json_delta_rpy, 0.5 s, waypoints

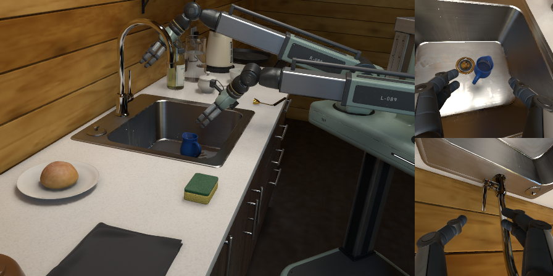R 696 -607 1112, 63 -27 -73, 35 94 -5, 61, tips 0 -39 146, 12 39 146, -12 39 146. L 538 -386 942, 28 -57 -77, -82 -56 12, 88, tips 0 53 146, 12 -52 146, -12 -52 146. Camera 1214 828 1463, -45 -80 -40, -88 46 6

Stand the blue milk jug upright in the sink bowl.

{"done": true}
